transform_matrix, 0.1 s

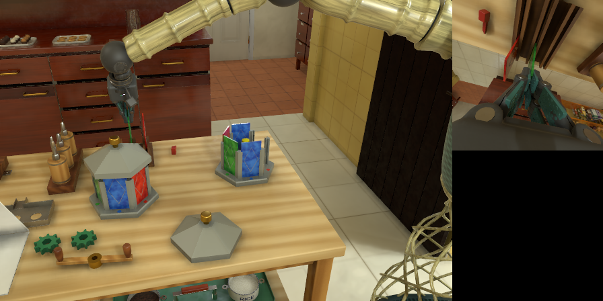R 1029 -345 140, 10 -42 -90, 97 25 -1, 3. Camera 682 757 641, 3 -87 -50, -100 -3 0
matrix: -0.225 0.969 0.101 1.029 0.875 0.246 -0.418 -0.345 -0.430 -0.006 -0.903 0.140; gripper: 0.003

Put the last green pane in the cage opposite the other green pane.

matrix: -0.224 0.969 0.101 1.028 0.875 0.246 -0.418 -0.345 -0.430 -0.005 -0.903 0.181; gripper: 0.000
